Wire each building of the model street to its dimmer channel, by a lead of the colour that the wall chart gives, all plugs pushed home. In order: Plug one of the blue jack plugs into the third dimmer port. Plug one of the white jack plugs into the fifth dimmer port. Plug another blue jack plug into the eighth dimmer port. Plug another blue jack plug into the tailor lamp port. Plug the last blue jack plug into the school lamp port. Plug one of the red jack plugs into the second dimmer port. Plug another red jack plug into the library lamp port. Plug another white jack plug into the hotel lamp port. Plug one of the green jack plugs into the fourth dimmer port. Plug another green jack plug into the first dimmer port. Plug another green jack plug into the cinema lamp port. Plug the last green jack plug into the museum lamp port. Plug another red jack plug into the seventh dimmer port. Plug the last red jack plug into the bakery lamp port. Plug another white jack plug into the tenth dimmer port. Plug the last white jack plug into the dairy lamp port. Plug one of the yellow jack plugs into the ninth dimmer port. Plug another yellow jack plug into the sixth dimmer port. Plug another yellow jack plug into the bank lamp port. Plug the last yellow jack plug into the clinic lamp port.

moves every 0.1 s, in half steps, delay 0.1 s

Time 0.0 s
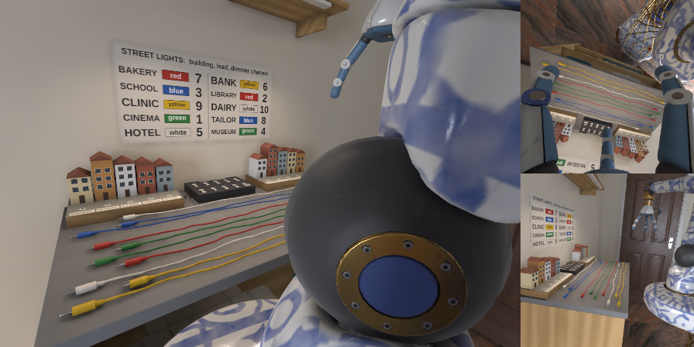C514 R553488364499600500409499458142t500418647i571541647m429541647e545436284

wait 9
R500498500
R500490500t500506500i495497500m505497500
R500482500t500512500i490494500m510494500
Rt500511500i490494500m510494500
R500496500t500509499i491495499m509495499
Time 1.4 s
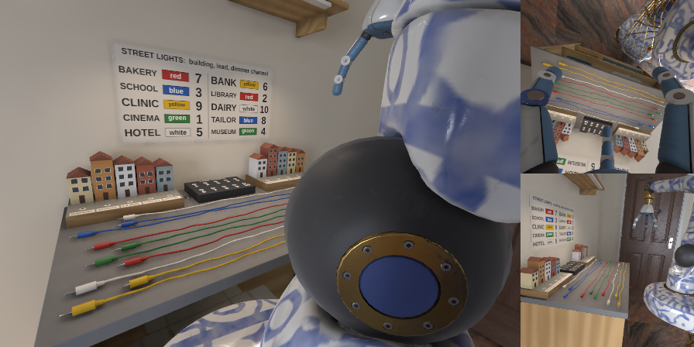C514 R553486364499600500409499458135t500424647i565538647m435538647e545436284

Rt500506500i491495500m509495500
Rt500505500i490495500m510495500
Rt500506500i490494500m510494500
Rt500507500i490494500m510494500
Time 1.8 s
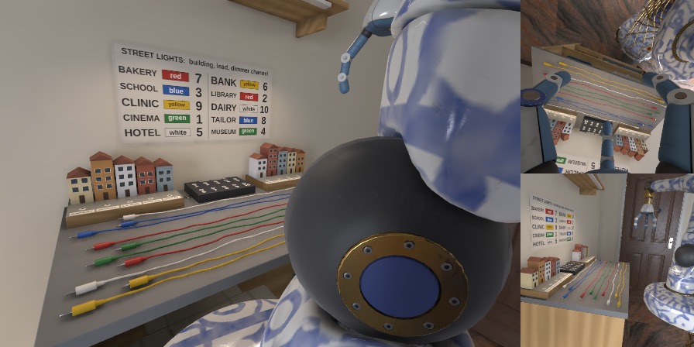C514 R553486364499600500409499458110t500435647i554531647m446531647e545436285

Rt500508500i490494500m510494500
Rt500508500i490494499m510494499 B502494503
Rt500508500i490494495m510494495 B504483507
Rt500508500i490494491m510494491 B507470512
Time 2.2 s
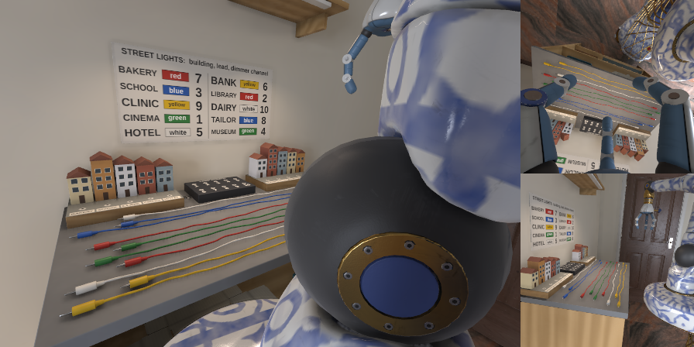C514 R554486365500600500410499457082t500445647i540523646m460523646e547436287

R504500502t500508500i489494487m511494487 B510460517
Rt500510496i490494490m510494490 B513452521
Rt500512492i490495495m509495495 B515447523
Rt500512489i492495499m508495499 B515444524
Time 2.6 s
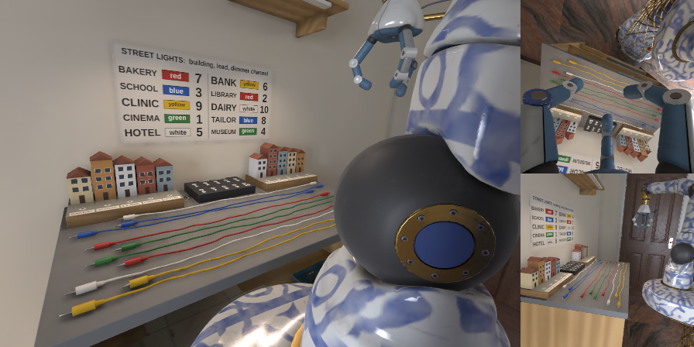C514 R562486377499600500411499453057t500455646i528516634m472516634e557436297

Rt500512490i495497500m505497500 B515443524
Rt500510494i497498500m504498500 B514447522
Rt500508497 B513453520
Rt500506499 B510461516
